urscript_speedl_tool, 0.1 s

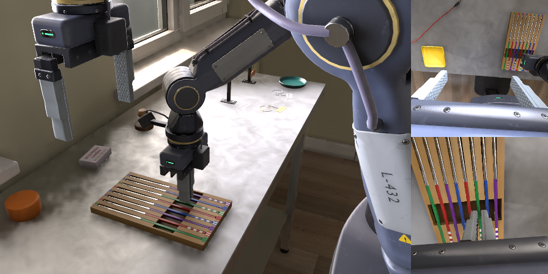R -36 478 632, 0 100 0, 42 0 91, 5. L -134 206 446, 0 100 0, 42 0 91, 110. Camera 513, 0 48 88, 100 -1 0

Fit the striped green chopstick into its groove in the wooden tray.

speedl(in_tool([-0.046, 0.059, -0.160, 0.00, 0.00, 0.00]), a=5) # right
rq_move(150) # right
speedl(in_tool([0.000, 0.000, 0.000, 0.00, 0.00, 0.00]), a=5) # left
rq_move(0) # left
